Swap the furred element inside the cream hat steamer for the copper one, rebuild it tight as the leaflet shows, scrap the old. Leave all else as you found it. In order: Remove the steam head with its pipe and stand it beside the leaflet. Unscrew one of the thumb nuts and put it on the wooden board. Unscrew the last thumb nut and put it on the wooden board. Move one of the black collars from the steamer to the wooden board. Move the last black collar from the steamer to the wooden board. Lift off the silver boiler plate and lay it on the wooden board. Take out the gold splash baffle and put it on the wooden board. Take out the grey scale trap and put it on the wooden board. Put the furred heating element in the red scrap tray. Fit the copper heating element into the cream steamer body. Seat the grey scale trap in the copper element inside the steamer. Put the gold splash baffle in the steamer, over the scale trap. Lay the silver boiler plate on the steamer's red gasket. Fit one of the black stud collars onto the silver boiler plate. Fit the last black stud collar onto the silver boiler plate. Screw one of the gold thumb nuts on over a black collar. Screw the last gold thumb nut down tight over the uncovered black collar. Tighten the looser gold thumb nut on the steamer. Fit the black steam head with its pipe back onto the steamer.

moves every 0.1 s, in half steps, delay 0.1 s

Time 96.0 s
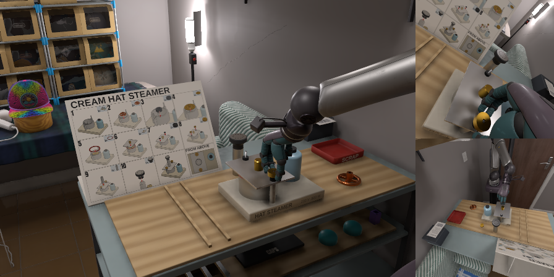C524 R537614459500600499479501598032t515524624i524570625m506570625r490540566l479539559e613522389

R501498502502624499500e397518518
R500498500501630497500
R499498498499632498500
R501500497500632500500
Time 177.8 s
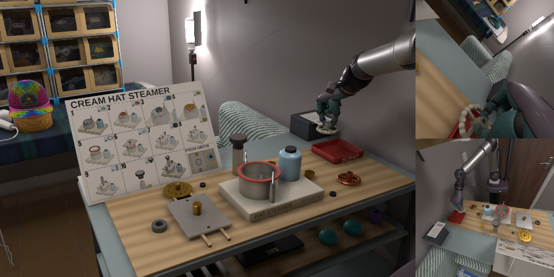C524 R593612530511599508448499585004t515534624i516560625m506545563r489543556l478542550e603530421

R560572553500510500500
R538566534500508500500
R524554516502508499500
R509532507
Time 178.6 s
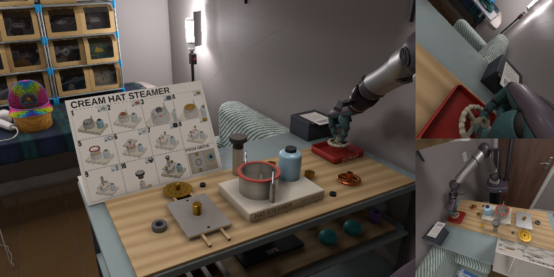C524 R605628541512599508456498590004t515534624i516560625m506545563r489543556l478542550e606538436

hold
hold
R499496498
R498496496
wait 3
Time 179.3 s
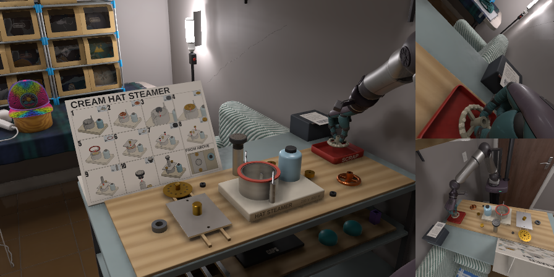C524 R605628541512599508456498590004t515534624i516560625m506545563r489543556l478542550e606538435

R501510497
R501522497
R501532497e497512514
R499532498
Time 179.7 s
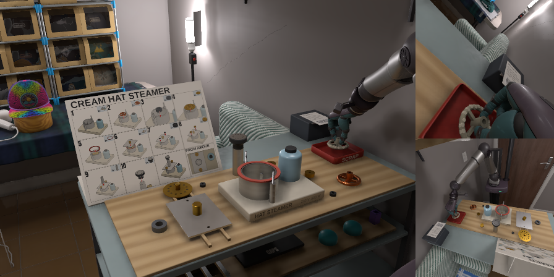C524 R605631541512599508456499590004t515534624i516560625m506545563r489543556l478542550e606538436

R499530498
R499526498
hold
R501508497
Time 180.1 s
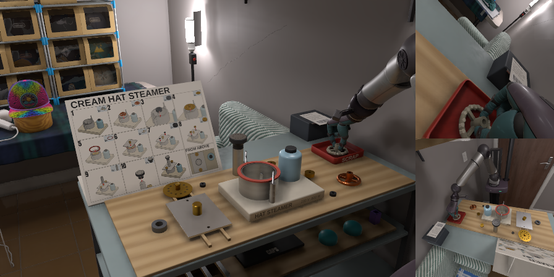C524 R605636541512599508456498590004t515534624i516560625m506545563r489543556l478542550e606540438

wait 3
Rt501506499i501495499
Rt499500500i500499500
Rt500498500i500502500
Rt500496500i500504500
Rt500496500
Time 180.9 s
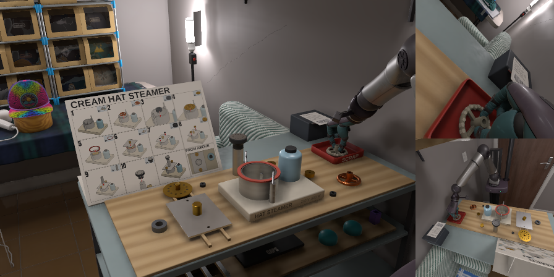C524 R605636541512599508456498590006t515532625i516562626m506545563r489543556l478542550e606540438

hold
Rt500498500i499501500m500499505r500498504l500498504
Rm500500506r500499504l500499503
R499486498m500499505r500498507l501498506
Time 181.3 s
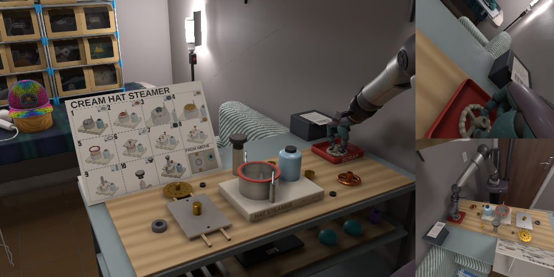C524 R605637541512599508456498590011t515529625i516565626m506544564r490543556l478541551e606540438

R500462496m500500502r500500504l501499503
R499440477m500500502r500500504l500500502
R495432443m500500502r500500502l500500502
R490440406m500500502r500500502
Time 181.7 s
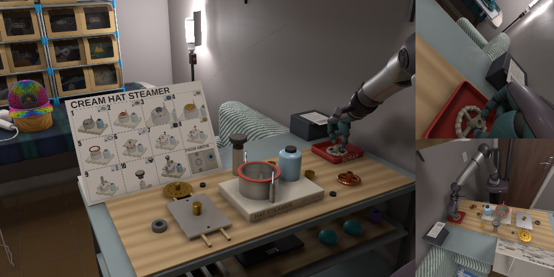C524 R605632540512599508456498590012t515528625i515566626m506544569r490541563l478540556e606538436

R488456381m500500502
R484476367m500500502r500500501l501500502
R485492363498500501500m500500502r500499501
R486508367m500500502
